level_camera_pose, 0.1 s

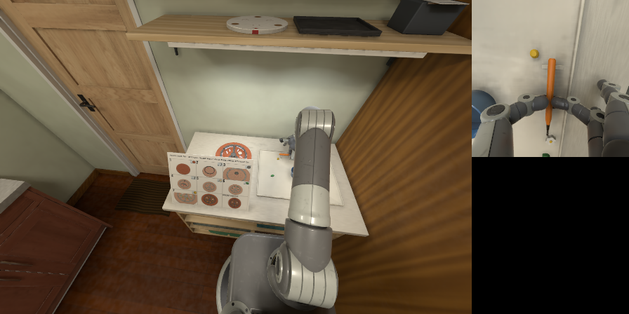R 367 814 684, 0 100 5, 12 -5 99, 4, tips 0 -15 158, 30 95 176, 0 12 161, -30 94 177. Base. Camera 1703, 0 77 63, 100 0 0
R592703421500600505512495599004t500500500i500500500m500500500r500500500 B500500500

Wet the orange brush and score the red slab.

R592706421500600505512495599000t500506497m500489493
